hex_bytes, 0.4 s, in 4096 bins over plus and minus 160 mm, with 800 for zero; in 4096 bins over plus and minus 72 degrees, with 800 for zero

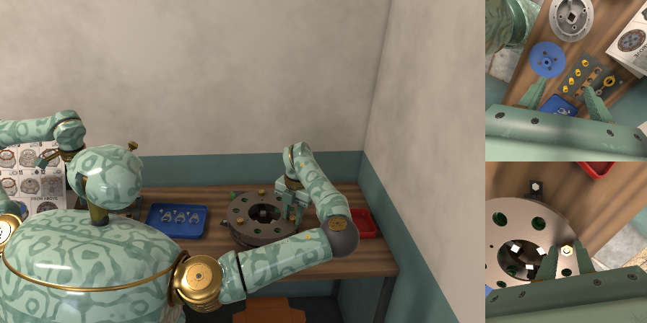R 162 880 1044, 0 100 0, 81 0 -59, 30. L -435 785 1027, 0 100 0, -41 0 91, 66. Base. Camera 991, 1 55 84, 100 -2 0

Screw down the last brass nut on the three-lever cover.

8038018067FE7FD248B9D800800800800800800655800800800
